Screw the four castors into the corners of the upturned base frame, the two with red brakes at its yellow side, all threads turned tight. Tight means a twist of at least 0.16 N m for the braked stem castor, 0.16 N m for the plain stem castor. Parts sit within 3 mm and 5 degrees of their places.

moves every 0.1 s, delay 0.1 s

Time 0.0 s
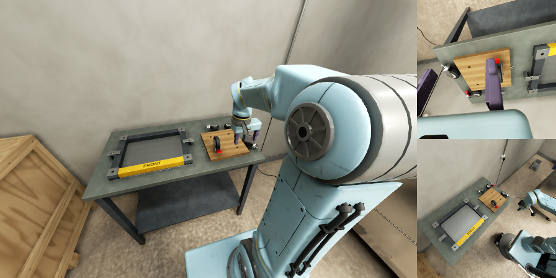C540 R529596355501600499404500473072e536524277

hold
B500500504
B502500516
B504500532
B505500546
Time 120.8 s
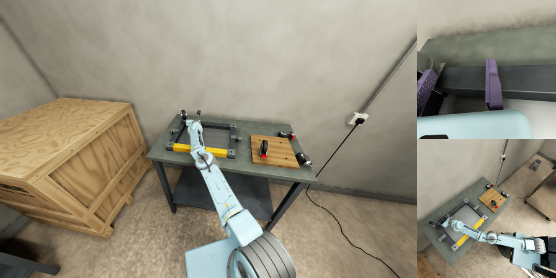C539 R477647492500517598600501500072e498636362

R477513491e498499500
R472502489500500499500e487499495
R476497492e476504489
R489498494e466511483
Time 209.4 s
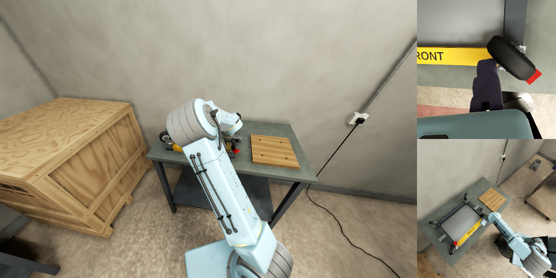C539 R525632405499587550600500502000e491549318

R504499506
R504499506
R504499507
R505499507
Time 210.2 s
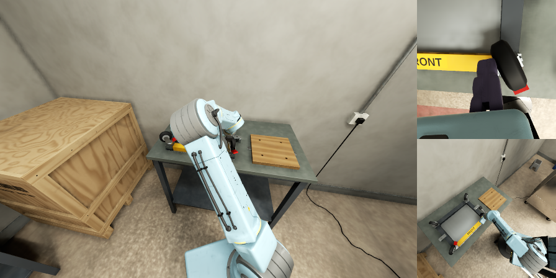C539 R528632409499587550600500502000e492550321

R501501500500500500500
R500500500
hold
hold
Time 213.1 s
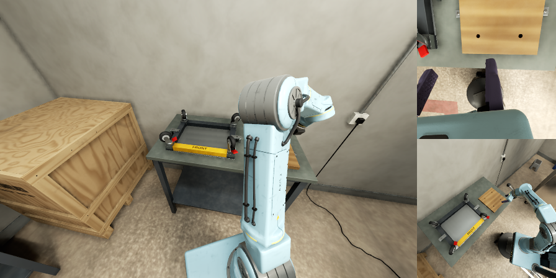C540 R594604384499586550600500501072e530535314

hold
hold
hold
hold
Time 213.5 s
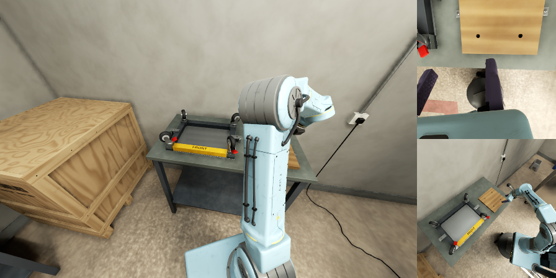C540 R594604384499586550600500501072e530535314

hold
hold
hold
hold
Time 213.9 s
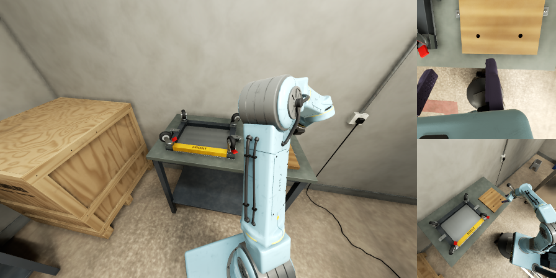C540 R594604384499586550600500501072e530535314

done
